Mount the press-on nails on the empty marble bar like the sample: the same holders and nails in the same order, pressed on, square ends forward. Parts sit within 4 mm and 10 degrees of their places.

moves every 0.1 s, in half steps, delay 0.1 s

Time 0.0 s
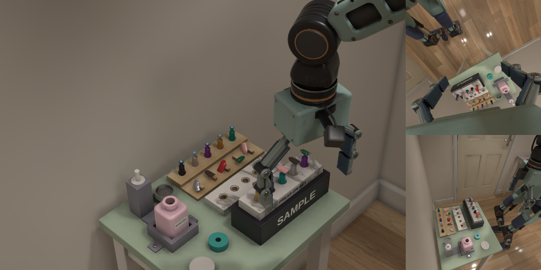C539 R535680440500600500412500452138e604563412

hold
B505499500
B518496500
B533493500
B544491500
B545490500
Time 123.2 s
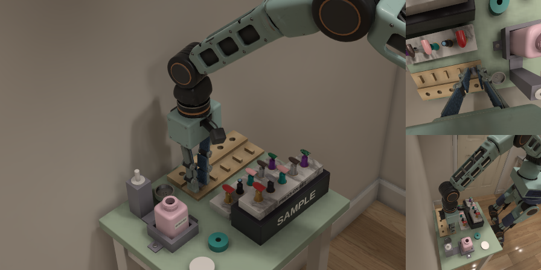C539 R491735507500600500433500426021e551615467

hold
hold
R500496500
R500482500
R502464500
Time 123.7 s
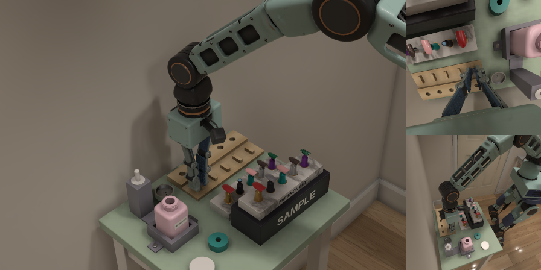C539 R491735507500600500433500426012e551614467

R513444495
R529436490500502500494
R551444482500504500494
R571464476500506498494
R576490475500506498500
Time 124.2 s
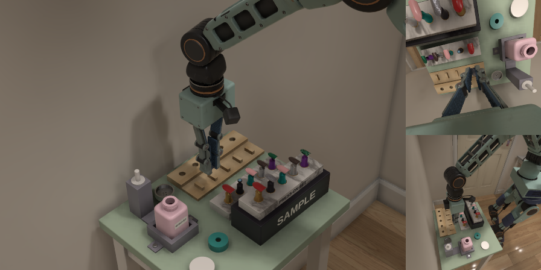C539 R501720503499600500431500427012e560597463

R571510476500506498500
R546524485
R521526494
R508518498
hold
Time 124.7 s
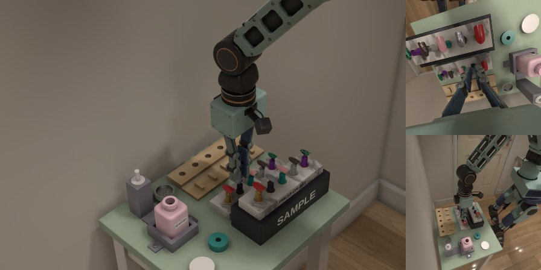C539 R512724500500600500429500429011e563593462

hold
hold
R500506498
R500512498
R500516498
R500516500
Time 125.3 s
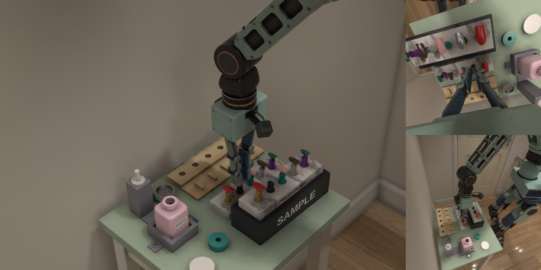C539 R512726499500600500429500429012e562594463

R502520500
R502524498
hold
hold
R502508500
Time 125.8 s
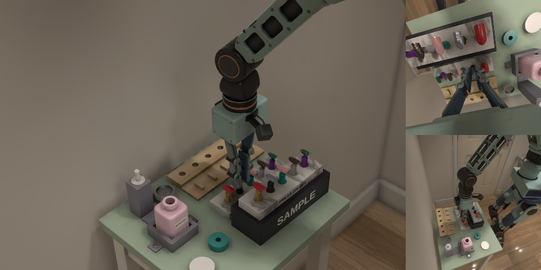C539 R512727499499600501429500429012e562594463

R502496500e498498492
R500488500
R500484498
hold
hold
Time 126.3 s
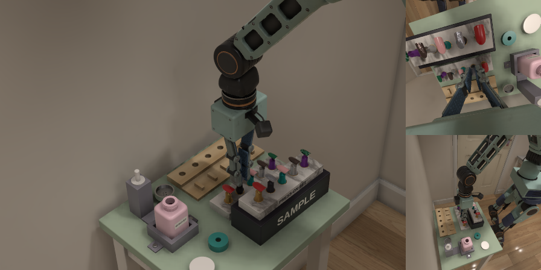C539 R512725499500600500429500429012e562593461

R500500500
hold
R500502500
R500510500
R502516500500502500510
R502512500500502500508
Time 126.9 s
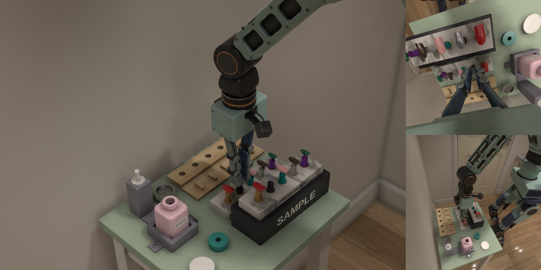C539 R512726499500600500429500429012e562594461

hold
hold
R498496500
R498480500
R500460500500498502504
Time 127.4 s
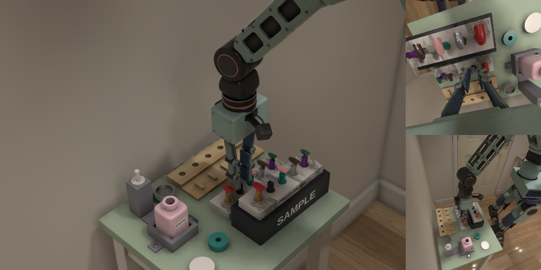C539 R512726499500600500429500430020e562594462

R505432497
R515414491500500500523
R527404482
R540404474500500498537
R554416465
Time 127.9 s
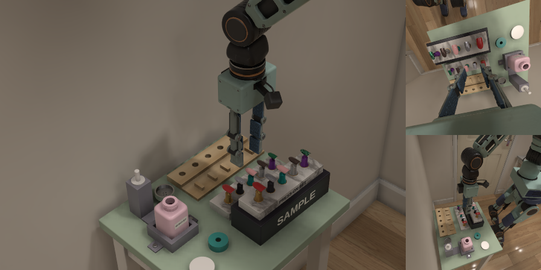C539 R516705496499600500429500429048e571582456

R563432457500500498525
R559458460
R549480468
R527496482
R507500495
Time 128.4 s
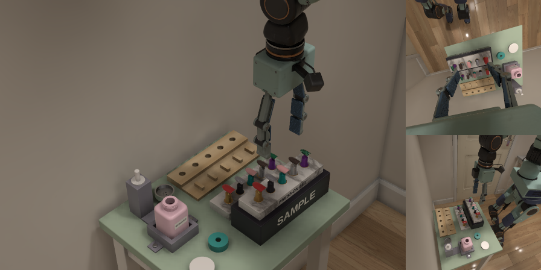C539 R531692487499600501429500429080e588569446

hold
hold
hold
hold
hold
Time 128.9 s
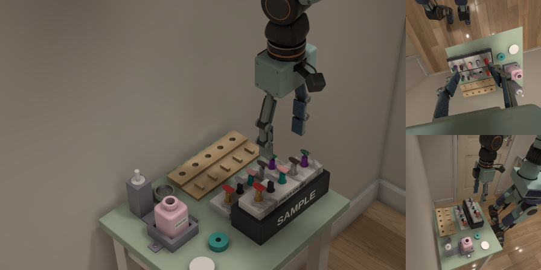C539 R531692487500600500429500429080e588569446

hold
hold
hold
hold
hold
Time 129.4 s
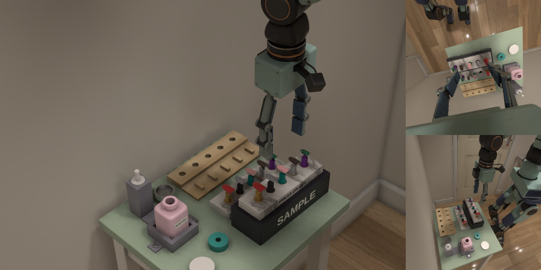C539 R531692487500600500429500429080e588569446

done
